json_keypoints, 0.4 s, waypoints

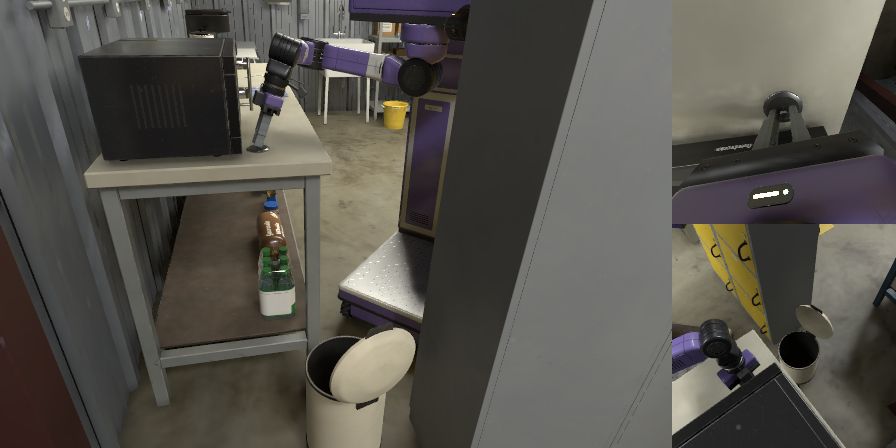R 760 -297 926, 27 -22 -94, 63 78 0, 20. Camera 1643 544 1306, -74 -47 -48, -55 84 2
{"arm": {"points": [727.7, -271.5, 1039.1, 747.5, -312.9, 926.5, 772.3, -282.0, 926.5]}}

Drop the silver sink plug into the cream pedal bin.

{"arm": {"points": [727.3, -272.5, 1046.0, 753.2, -305.0, 932.9, 765.7, -289.1, 933.0]}}
